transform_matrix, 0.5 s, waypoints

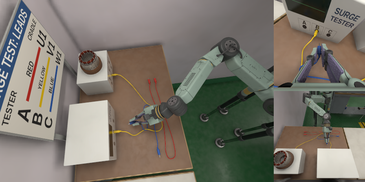R 892 -200 924, 77 -17 -62, -3 -98 22, 12. Base. Camera 909 -29 1660, -11 -41 -91, -93 37 -5
matrix: 0.643 -0.033 0.765 0.892 0.147 -0.975 -0.165 -0.200 0.752 0.219 -0.622 0.924; gripper: 0.012
base: 0.000 0.000 0.000

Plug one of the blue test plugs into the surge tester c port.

matrix: 0.655 -0.254 0.712 0.947 -0.023 -0.948 -0.318 -0.238 0.755 0.192 -0.627 0.908; gripper: 0.000
base: 0.001 0.000 0.000
